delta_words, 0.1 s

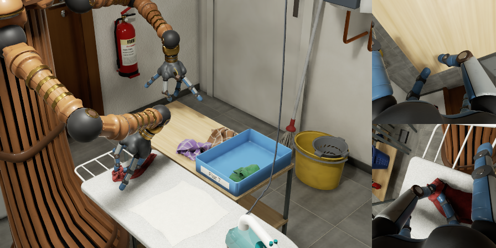R -292 1207 1669, -61 78 -11, 76 62 20, 0, tips 0 -4 179, 124 0 174, 0 16 175, -116 0 177. L -86 1145 2160, 0 100 0, -50 0 -87, 34, tips 0 27 179, 146 0 157, 0 -27 179, -146 0 158. Base. Camera 2124, -1 52 86, 100 2 0

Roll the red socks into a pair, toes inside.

R right 7 down 3 away 1 tipaway 0 close 1t500524483i505500497m500474483r500500500 L right 0 tipaway 0 open 1i500500500m500500500r500500500 B500500500
